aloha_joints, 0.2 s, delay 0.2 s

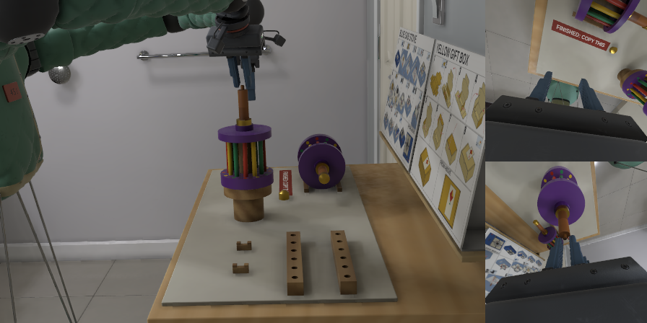R joints 119 56 -108 117 -66 65 -18, 691 -185 317, 11 40 -91, -96 26 0, 14. L joints 101 41 -93 110 -82 91 -111, 720 110 240, 0 0 -100, 0 -100 0, 53. Torso joints 615. Camera 646 -1591 509, 2 97 -26, 100 -4 -5
[1.755, 0.708, -1.624, 1.920, -1.424, 1.581, -1.932, 0.48, 2.075, 0.982, -1.883, 2.048, -1.156, 1.137, -0.314, 0.13, 0.615]

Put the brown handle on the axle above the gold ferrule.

[1.755, 0.708, -1.624, 1.920, -1.425, 1.581, -1.932, 0.48, 2.069, 0.982, -1.885, 2.050, -1.162, 1.132, -0.312, 0.09, 0.615]
